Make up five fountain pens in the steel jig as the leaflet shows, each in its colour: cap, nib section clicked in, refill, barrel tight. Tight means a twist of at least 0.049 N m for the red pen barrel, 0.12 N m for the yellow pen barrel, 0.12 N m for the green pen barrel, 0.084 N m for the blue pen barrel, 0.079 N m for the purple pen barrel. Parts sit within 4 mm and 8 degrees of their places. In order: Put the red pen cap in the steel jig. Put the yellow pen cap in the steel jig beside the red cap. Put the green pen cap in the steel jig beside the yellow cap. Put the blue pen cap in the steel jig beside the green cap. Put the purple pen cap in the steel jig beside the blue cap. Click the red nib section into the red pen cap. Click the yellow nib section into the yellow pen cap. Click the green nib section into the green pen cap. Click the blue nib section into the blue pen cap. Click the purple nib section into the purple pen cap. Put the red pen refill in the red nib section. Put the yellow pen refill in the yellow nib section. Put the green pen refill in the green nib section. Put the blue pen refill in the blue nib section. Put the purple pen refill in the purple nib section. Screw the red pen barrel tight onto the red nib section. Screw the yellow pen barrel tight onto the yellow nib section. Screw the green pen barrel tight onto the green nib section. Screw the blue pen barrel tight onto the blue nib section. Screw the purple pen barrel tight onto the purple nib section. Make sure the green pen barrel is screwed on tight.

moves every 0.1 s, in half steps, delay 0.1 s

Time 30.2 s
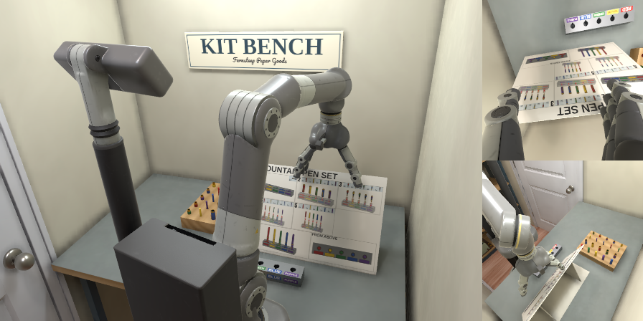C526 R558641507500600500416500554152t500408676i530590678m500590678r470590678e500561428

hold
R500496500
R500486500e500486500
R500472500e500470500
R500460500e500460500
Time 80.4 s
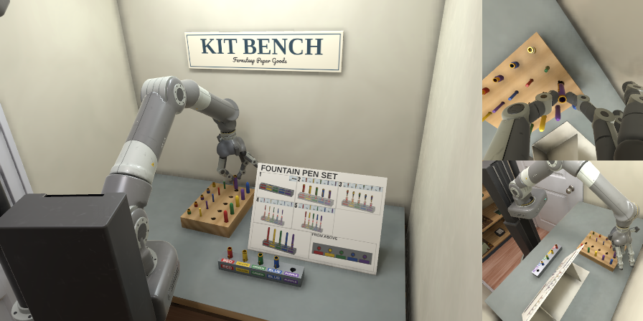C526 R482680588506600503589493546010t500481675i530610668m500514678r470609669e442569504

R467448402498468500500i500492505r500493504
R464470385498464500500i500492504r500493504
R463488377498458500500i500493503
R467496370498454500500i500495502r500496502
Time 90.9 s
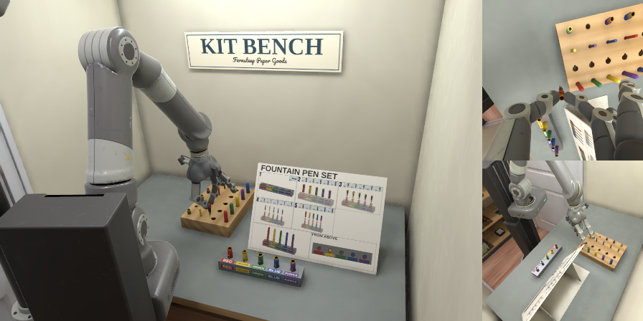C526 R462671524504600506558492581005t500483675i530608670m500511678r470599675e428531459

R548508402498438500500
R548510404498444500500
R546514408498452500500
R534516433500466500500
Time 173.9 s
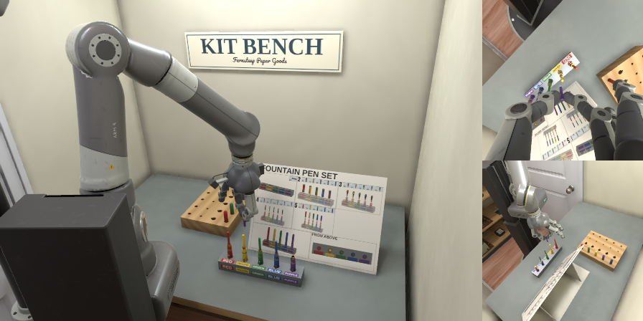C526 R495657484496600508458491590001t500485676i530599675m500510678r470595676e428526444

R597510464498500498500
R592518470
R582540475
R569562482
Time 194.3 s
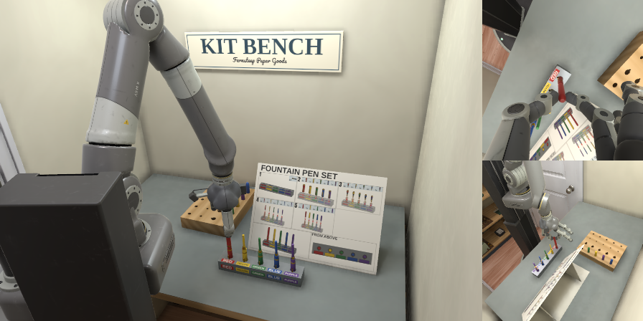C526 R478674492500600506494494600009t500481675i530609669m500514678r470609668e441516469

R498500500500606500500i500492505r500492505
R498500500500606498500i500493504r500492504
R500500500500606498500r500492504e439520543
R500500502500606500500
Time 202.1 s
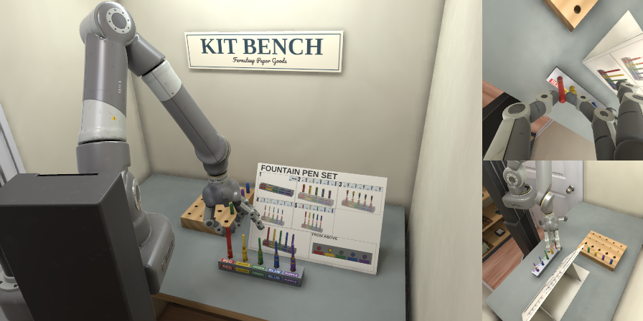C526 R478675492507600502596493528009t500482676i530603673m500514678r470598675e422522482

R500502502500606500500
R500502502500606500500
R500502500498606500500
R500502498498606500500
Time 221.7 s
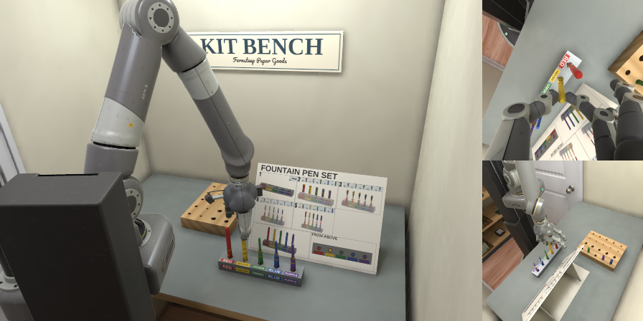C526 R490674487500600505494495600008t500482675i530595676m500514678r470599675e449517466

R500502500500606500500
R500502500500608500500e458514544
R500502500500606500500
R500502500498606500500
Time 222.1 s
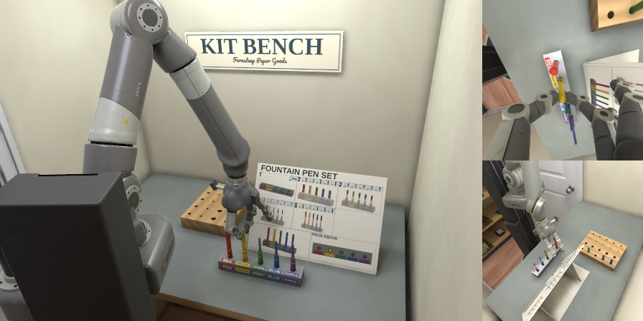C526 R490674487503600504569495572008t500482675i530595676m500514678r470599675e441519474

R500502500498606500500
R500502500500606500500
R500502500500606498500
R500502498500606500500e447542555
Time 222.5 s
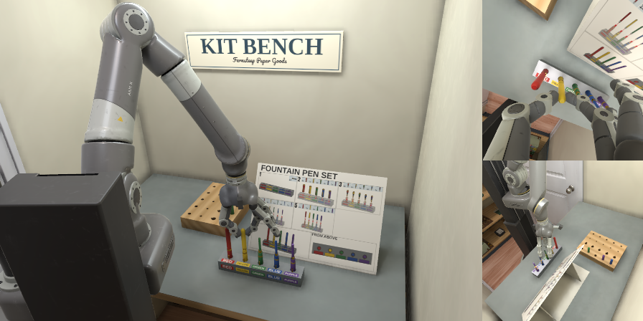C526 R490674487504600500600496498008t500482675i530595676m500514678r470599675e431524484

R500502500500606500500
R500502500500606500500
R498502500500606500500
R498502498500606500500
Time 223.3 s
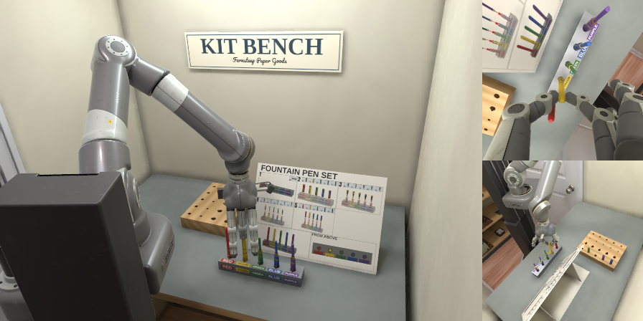C526 R490674487500600496497496400008t500482675i530595676m500514678r470599675e414544504

hold
hold
hold
R500500500t500507497m500490496
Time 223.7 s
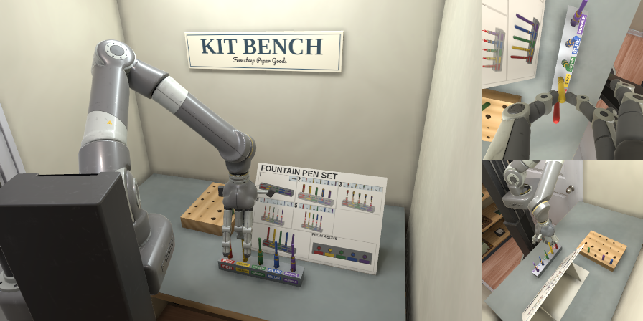C526 R490674487499600496482496402008t500482675i530595676m500514678r470599675e413546505

Rt500502499m500496499
R500498500t500499500m500501500
R500496500500496500500t500498500m500502500
R500490502500476500500t500497500m500503500
R500484502500450500500t500496500m500504500
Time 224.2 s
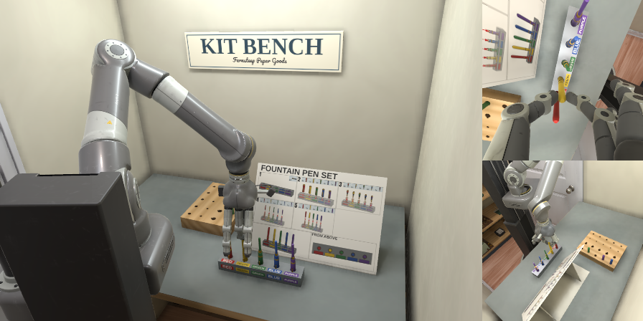C526 R490674487499600496483496402012t500480676i530595676m500516678r470599675e413546505

R500486500500422500500t500494500i500514493m500507500r500512492
R500492498500402500500t500497500i500520489r500515491
R500496500498396500500t500498500i500520488r500516489
R500498500500394500500i500515489r500514489
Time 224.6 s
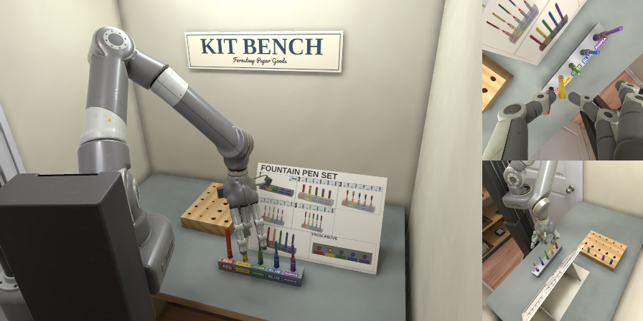C526 R490671487502600496538496408023t500475676i530607670m500522678r470608669e416536497

R500498500500394500500i500510492r500511491
R500498500500394500500i500507494
R500500500500394500500
R500500500500394500500e544468454
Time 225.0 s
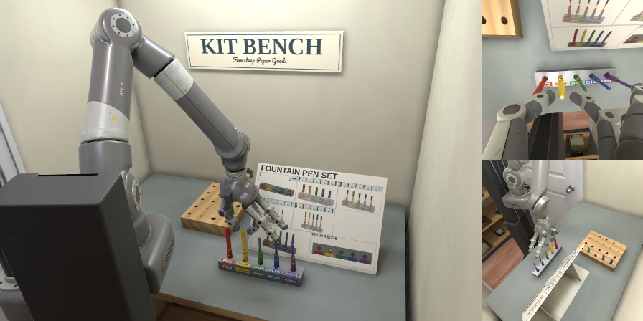C526 R490671487504600498594495465025t500475676i530622659m500523678r470623658e425525486

R500500500500394500500i500501499r500501499
R498500500500394500500
R500498498500394500500
R500498498500394500500
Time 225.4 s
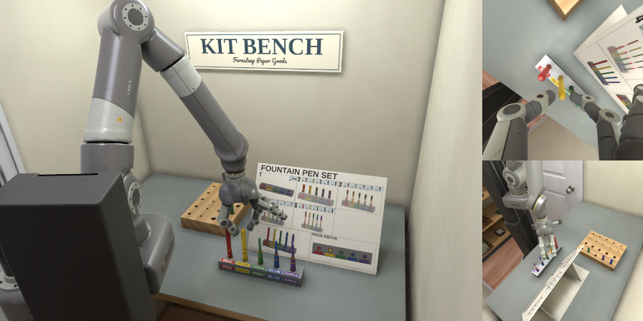C526 R490671487505600502589495546025t500475676i530624657m500523678r470624657e435518475

R500500500500394502500
R500500500500394502500
R500500500500394500500
R500500500500396500500e526496478
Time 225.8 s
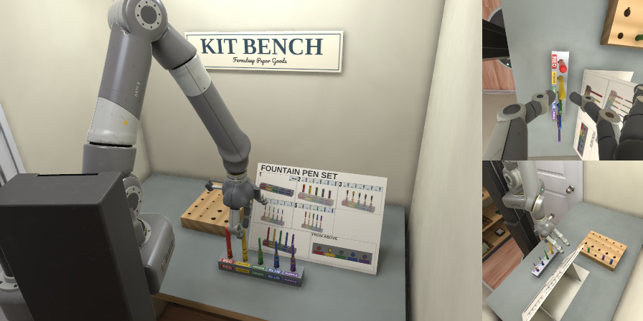C526 R490671487501600504526495596025t500475676i530624657m500523678r470625657e445515466

R500500500500394500500
R500500500500394500500
R502500500500394500500
R502500500500396500500
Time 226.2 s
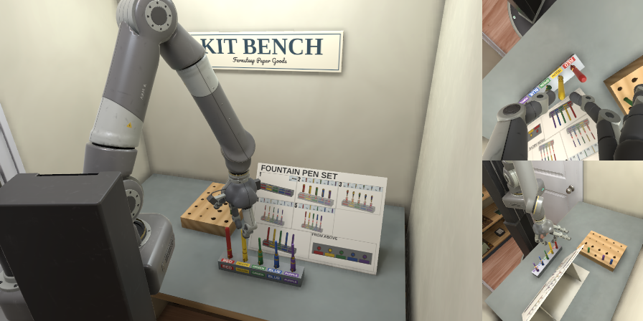C526 R490671487498600504447496585025t500475676i530624657m500523678r470625657e451515461

R500504500500396502500
R500508500500398502500
R500510500500416500500e518506498
R500510500500438500500e510506503
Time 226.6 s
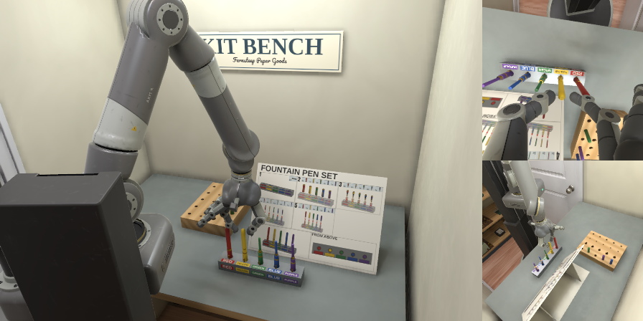C526 R490672487495600501402495520025t500475676i530624657m500523678r470625657e457516457

R498506500500466500500e508504501
hold
hold
hold
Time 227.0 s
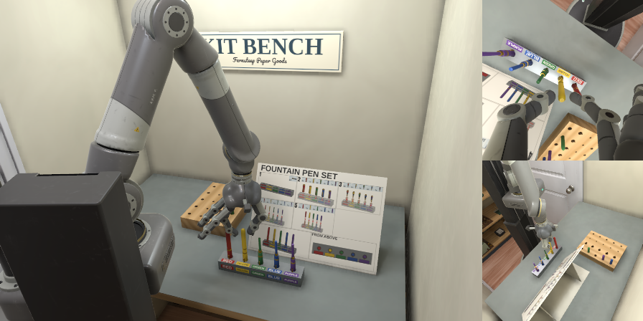C526 R490673487495600500401495490025t500475676i530624657m500523678r470625657e459516458

R500502502t500504500m500496500
R502504500t500505500m500495500
Rm500495500
Rt500505500m500495500
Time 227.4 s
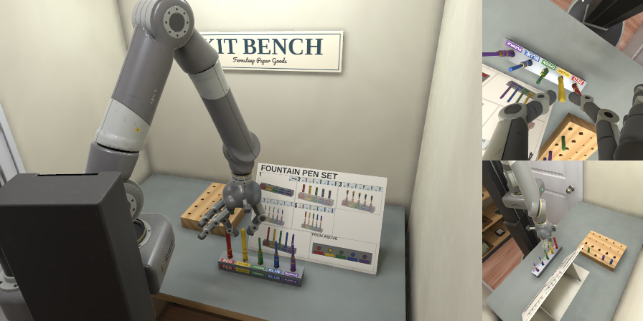C526 R490674487495600500401495490020t500477676i530624657m500521678r470625657e459517458

Rt500505500m500495500
R500500500500504500500t500505500m500495500
R500500500500524500500t500501500m500498499
R500502500500550500500t500503499i500498502m500493497r500497502
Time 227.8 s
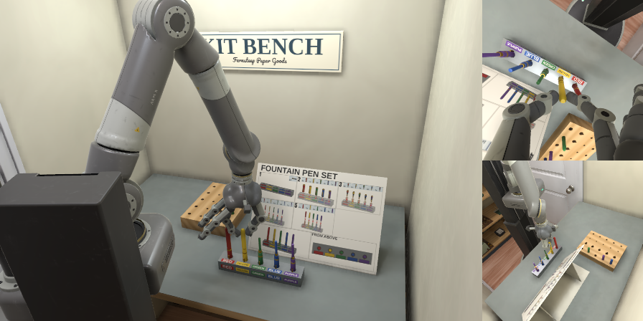C526 R490674487495600500400495492011t500482676i530624657m500516679r470625657e459517458

R498502500500578500500t500507497i500493506m500487495r500493506
R498502500500598500500t500509496i500493506m500485494r500493506
R500500500500606500500i500492506r500492506
R500500500500606500500t500509496i500492506r500492506
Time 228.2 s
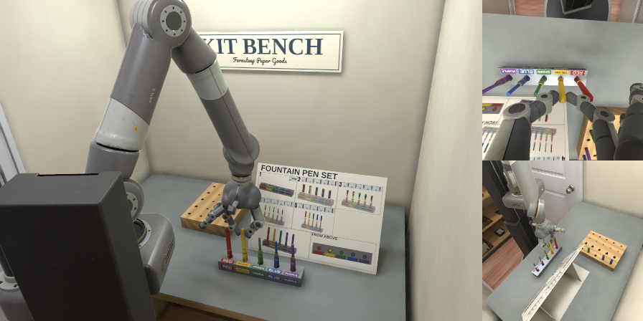C526 R490674487496600502411495546009t500482676i530619662m500515678r470619661e457517460

R500500500500606500500i500492506m500486494r500492505e470500527
R500500500500606500500i500492505r500492505
R498500500500606500500t500509497i500492505r500492505
R500500500500606500500i500492505r500492505
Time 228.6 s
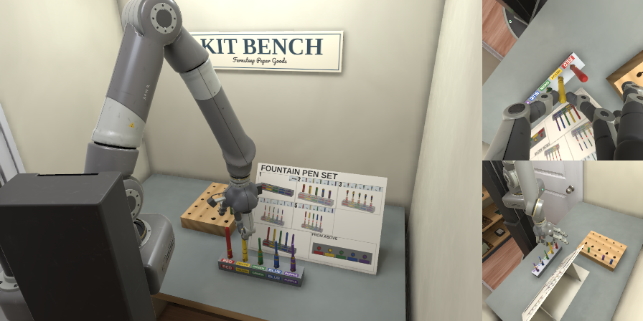C526 R490674487499600505473495596009t500483675i530610669m500515678r470609668e451517465

R500500500498606500500i500492505r500492505
R500500500498606500500i500494503r500491504
R498500500500606500500
R500500498500606498500i500498501r500495502e453516542
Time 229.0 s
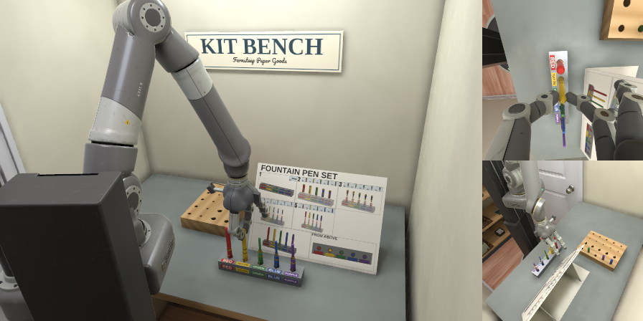C526 R490674487502600504553496585009t500482676i530600674m500515678r470599674e443518472

R500500500500606500500i500497501
R498500502500606500500
R500500500500606500500
R500500500500606500500i500498501e445538555
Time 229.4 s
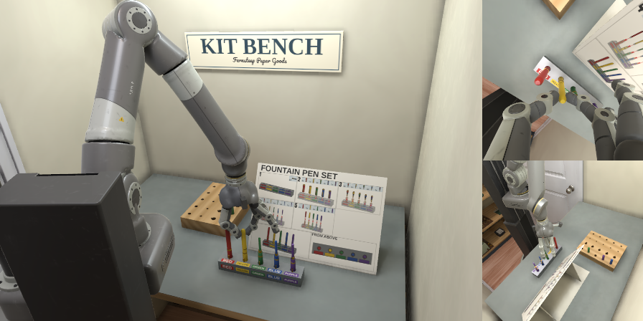C526 R490674487504600501598496518009t500482676i530596676m500515678r470595676e434522482

R500500500498606500500
R500500502498606500500
R500502500500606500500
R500502500500606498500
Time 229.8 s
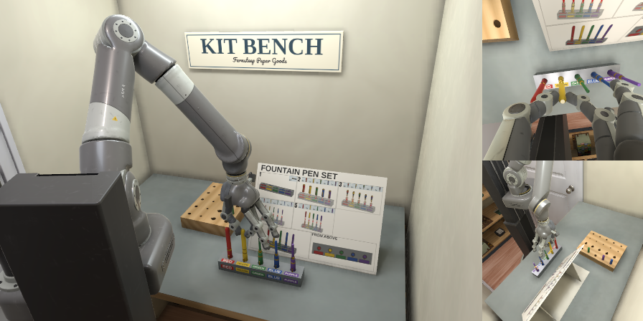C526 R490674487503600497580496440009t500482676i530595677m500515678r470595676e422532494

R500500500500606498500
R500500500500602500500
R500500500500586500500
R500500500500564500500
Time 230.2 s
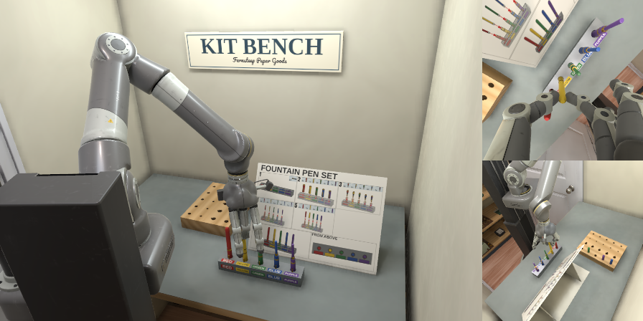C526 R490674487500600495512495401009t500482676i530594677m500515678r470594676e414543503

R500500500500534500500
hold
R500500498
hold
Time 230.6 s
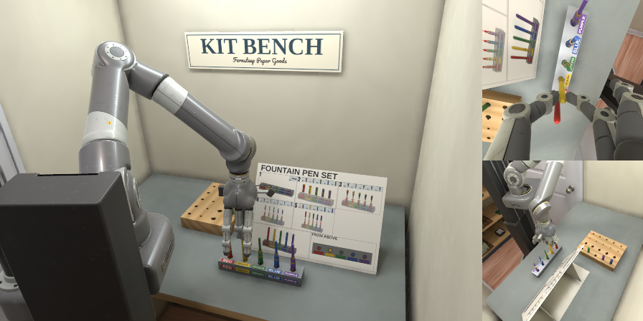C526 R490674487499600495481495402009t500482676i530594677m500515678r470594676e412548506

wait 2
Rt500505498m500493497
R500498500t500499500m500499500
Rt500498500m500501500
R500496500500496500500t500497500m500502500
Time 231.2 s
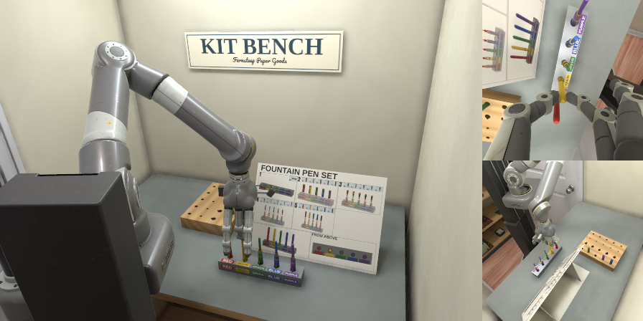C526 R490674487499600495482495402010t500482676i530594677m500515678r470594676e412547506

R500490500500476500500t500497500m500504500
R500486500500450500500t500494500i500509496m500506500r500509496
R500488500500422500500t500495500i500517491r500516491
R500492500500402500500i500522486m500504500r500517490
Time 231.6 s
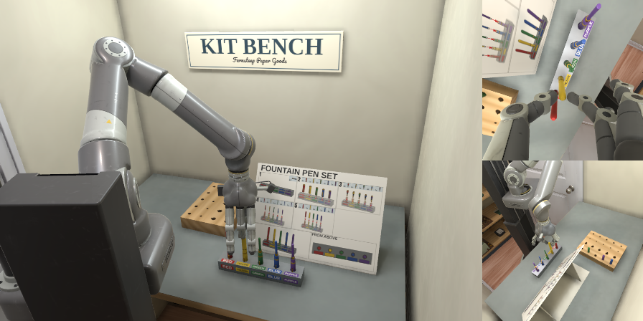C526 R490672487500600495501495400018t500478676i530597676m500519678r470597675e413543503

R500496500500394500500i500518487r500516490
R500498500500394500500i500513490r500512492
R500500500500394500500i500508494r500510493
R500500498500394500500r500507494e542458454
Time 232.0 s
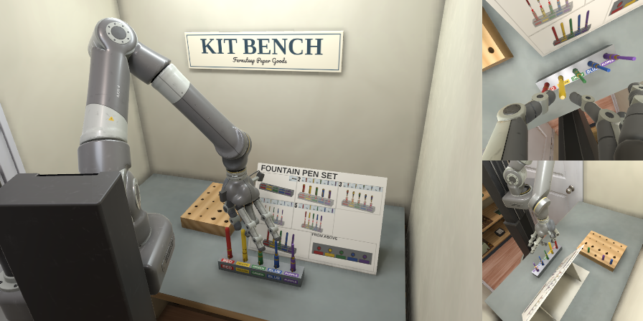C526 R490671487503600497572495431025t500475676i530620661m500523678r470617663e420531493

R500498498500394500500i500502498
R500498500500394500500
R500500500500394500500
R500500500500394500500
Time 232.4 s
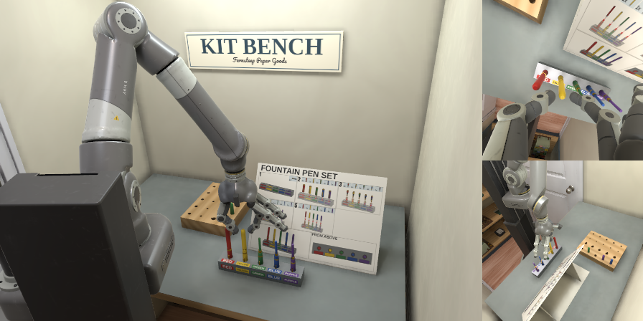C526 R490671487505600500600495506025t500474676i530624657m500523678r470624657e430522482

R500500500500394500500
R500500500498394500500
R500500498498394500500
R500498500500394502500
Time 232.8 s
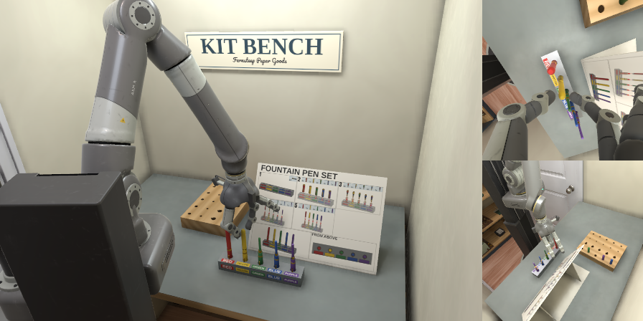C526 R490672487504600503563495577025t500474676i530625657m500523678r470624657e440517472

R500498500500394502500e533494469
R500500500500394500500
R500500500500394500500
R502500500500394502500
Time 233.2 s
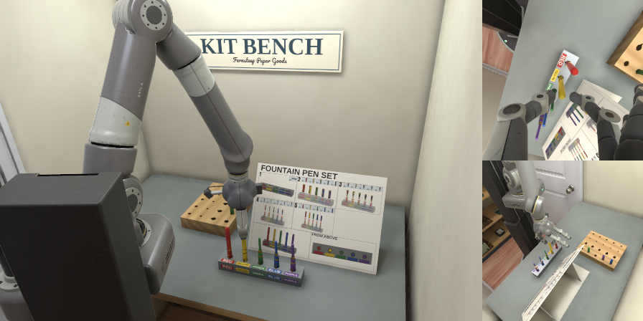C526 R490671487500600504486496599025t500474676i530625657m500523678r470624657e448515464

R502500500500394502500
R500500500500396500500e521502484
R498504500500396500500
R498508500500398500500
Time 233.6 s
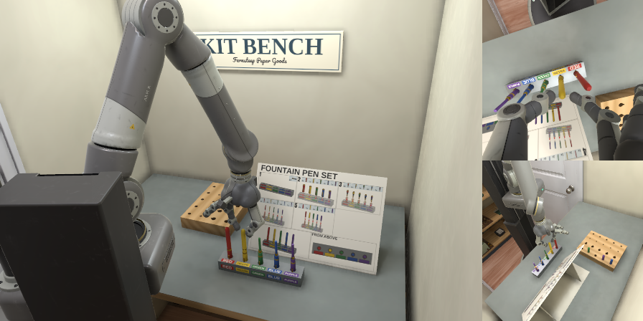C526 R490671487497600502418496556025t500474676i530625657m500523678r470624657e454515460

R502510500500414500500
R502510500500438500500
R498506500500468500500
R498502500500490500500
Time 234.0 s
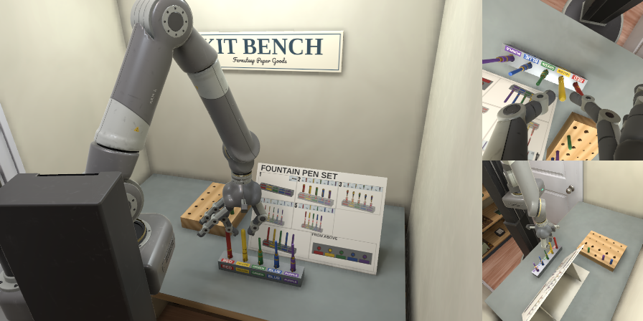C526 R490673487496600500400496494025t500474676i530625657m500523678r470624657e459516458

hold
hold
Rt500505500m500495500
R500502500
Rt500505500m500495500
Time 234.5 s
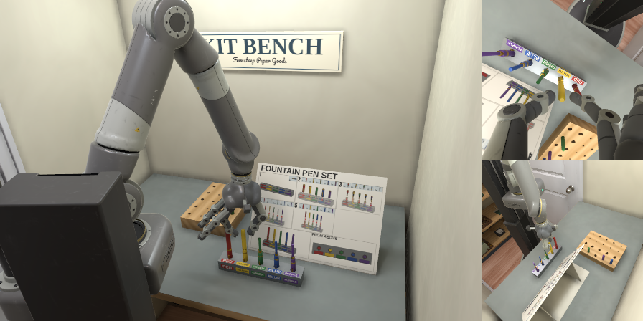C526 R490674487496600499401496490024t500475676i530625657m500522678r470624657e459517458

R502502500t500505500m500495500
Rt500505500m500495500
R500500498500504500500t500505500m500495500
R498500498500526500500t500502499m500497498
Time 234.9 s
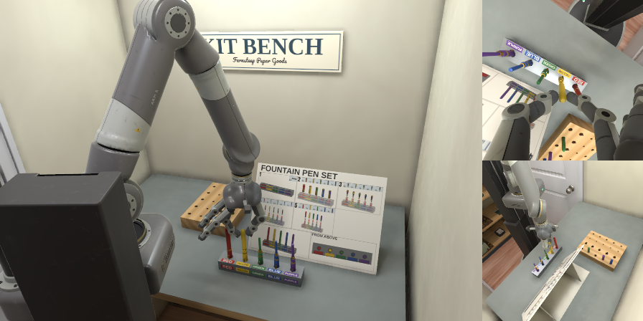C526 R490674487496600500401496490012t500481676i530625657m500517678r470624657e459517458

R498502500500552500500t500504498i500496504m500491496r500496504
R500502502500578500500t500508497i500493506m500486494r500493506
R500502500500598500500t500509496i500493506m500486494r500493506
R500500500502606500500i500492506m500486494r500492506
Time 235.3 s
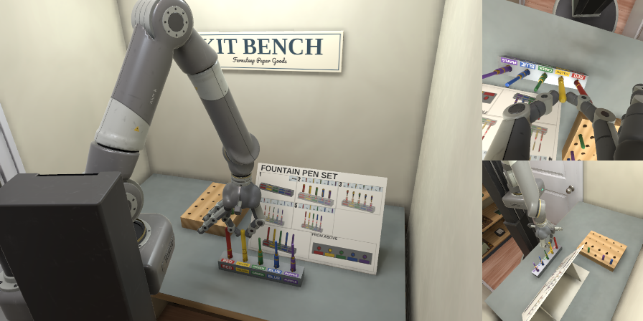C526 R490674487496600501404496527009t500482676i530622660m500515678r470621660e458517460

R500500500500606500500i500492506m500486495r500492506
R500500500500606500500t500509497i500492506r500492506
R498500500500606500500i500492505r500492505
R498500500500606500500i500492505r500492505
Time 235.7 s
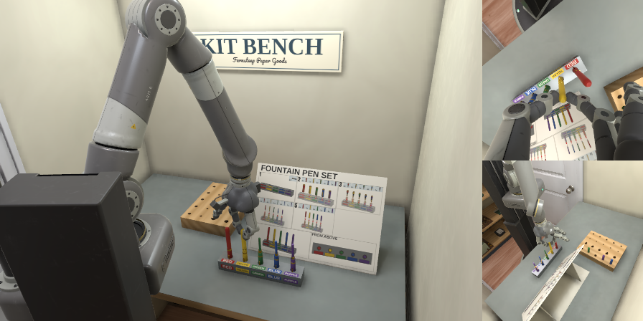C526 R490675487498600504455496589009t500483675i530612667m500515678r470612667e453517463

R500500500500606500500i500493504r500493504
R500500500500606500500i500492504r500493504
R500500500500606500500
R500500500500604500500i500494503r500496502e455512542
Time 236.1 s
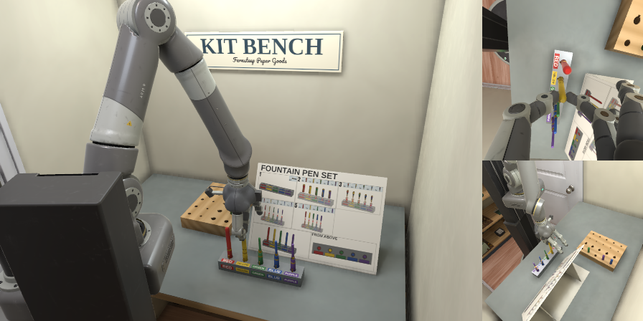C526 R490674487501600504525495597009t500483676i530604672m500515678r470604672e447517469

R500500500500604500500i500495502r500497501
R498500500498606500500
R498500500498606500500i500497501r500497501
R500502500500606500500r500497501
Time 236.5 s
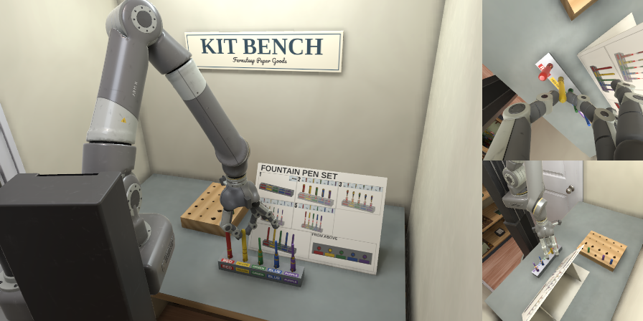C526 R490675487504600501592496538009t500483676i530595676m500515678r470598675e437521478

R500502500500606498500
R500500500500606498500
R500500502500606500500
R500500500500606500500e454550554
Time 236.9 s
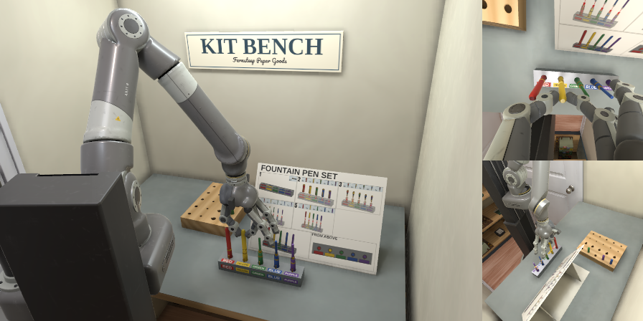C526 R490675487504600498595495468009t500483676i530594676m500515678r470595676e427528489

R500500500500606500500
R500502500500608500500
R500502500500604500500
R500500500500584500500
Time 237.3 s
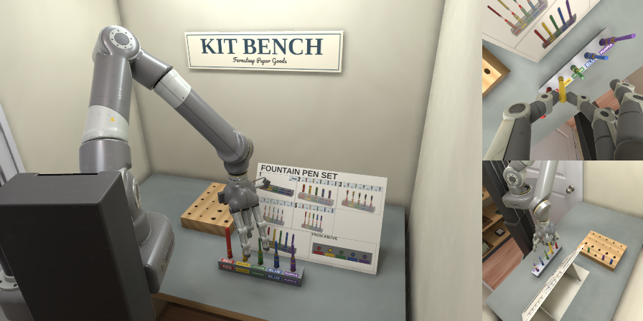C526 R490675487501600496530496405009t500483676i530594676m500515678r470595676e417539500

R500500500500562500500
R500500500500534500500
hold
hold
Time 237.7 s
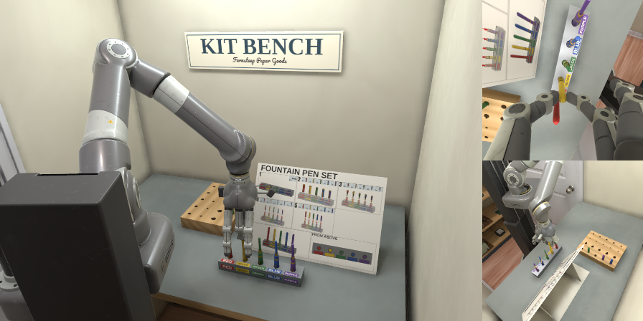C526 R490675487499600495482495402009t500483676i530594676m500515678r470595676e414546505

hold
R500500500500500500500t500507498m500489496
R500498500t500502499m500496499
Rt500499500m500501500
R500496498500496500500t500498500m500502500
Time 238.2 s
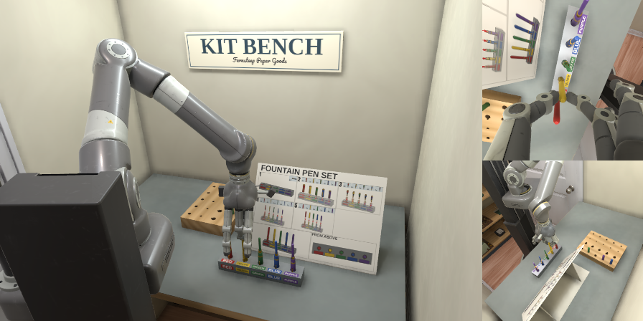C526 R490675487499600496482495402010t500482676i530594676m500516678r470595676e414546505

R500490498500474500500t500497500m500503500
R500486500500448500500t500496500m500504500
R500488500500422500500t500495500i500514493m500506500r500514493
R500492500500404500500i500517491r500520489
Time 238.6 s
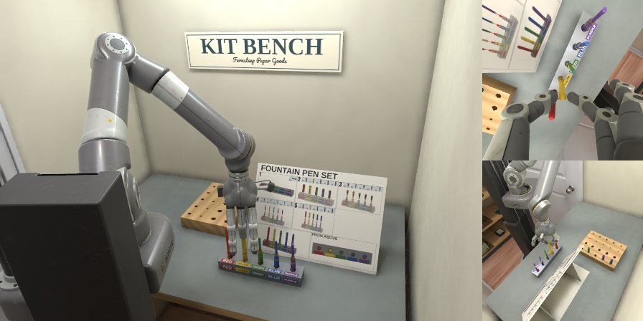C526 R490672487500600495510495401018t500478676i530595676m500520678r470595676e414541502

R500496500500396500500t500497500i500517490r500519488
R500498500500394500500i500516489r500515489
R500500500500392500500i500513490r500511492
R500500500500392500500i500509493r500507494
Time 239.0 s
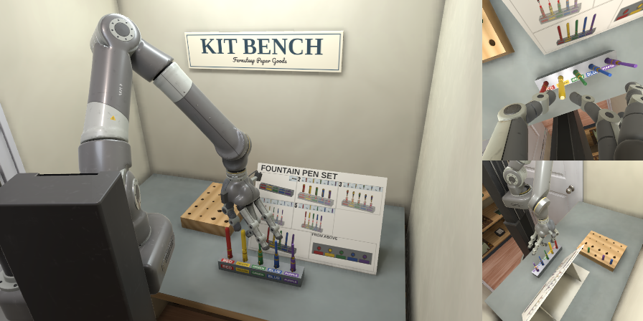C526 R490672487503600497578495438025t500475676i530618663m500523678r470619662e421530492

R500498500500394500500i500505496r500504497
R500498500500394500500
R500500500500394500500e540476454
R500500498500394500500
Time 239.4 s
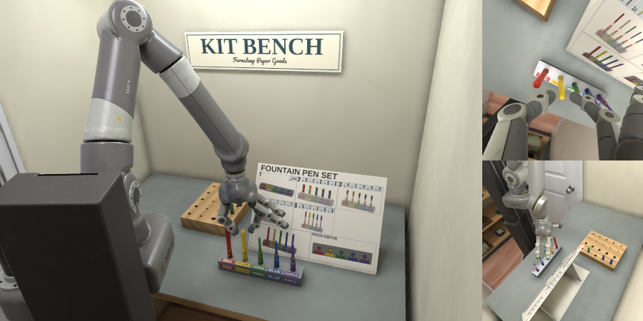C526 R490672487505600501599495516025t500475676i530625657m500523678r470625657e432521480

R498500498500394500500
R500498500500394500500
R500498500500394500500
R500500500500394502500
